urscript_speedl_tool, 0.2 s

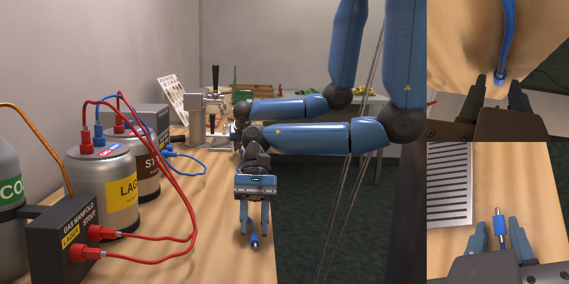R 113 379 1413, 3 76 65, 100 0 -4, 31. L 89 380 714, -8 75 -65, 99 -1 -12, 34. Base. Camera 410, 0 25 97, 100 0 0

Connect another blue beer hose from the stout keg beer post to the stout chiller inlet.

speedl(in_tool([-0.011, 0.004, 0.039, 0.00, 0.00, 0.00]), a=5) # right
rq_move(191) # right
speedl(in_tool([0.014, 0.000, 0.044, 0.00, 0.00, 0.00]), a=5) # left
rq_move(192) # left
set_base([0.000, 0.000, 0.00])
